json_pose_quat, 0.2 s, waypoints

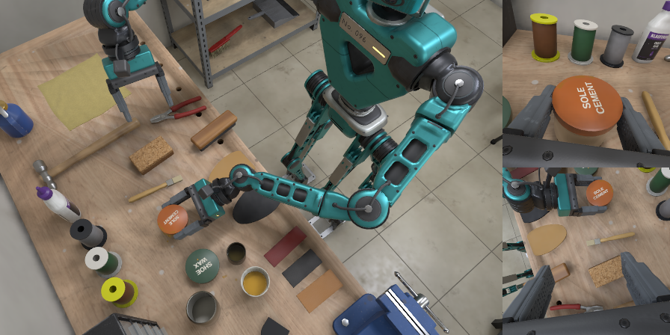R 585 -158 268, 7 42 -91, 99 -17 0, 85. L 669 21 55, 92 -16 -35, -17 -98 0, 75. Camera 680 352 925, -26 -35 -90, -81 59 1
{"right": {"position": [0.585, -0.158, 0.268], "rotation": [0.140, -0.747, -0.629, -0.164], "gripper": 0.085}, "left": {"position": [0.669, 0.021, 0.055], "rotation": [0.049, 0.817, -0.072, 0.570], "gripper": 0.075}}

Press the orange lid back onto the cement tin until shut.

{"left": {"position": [0.669, 0.021, 0.043], "rotation": [0.050, 0.817, -0.072, 0.571], "gripper": 0.088}}
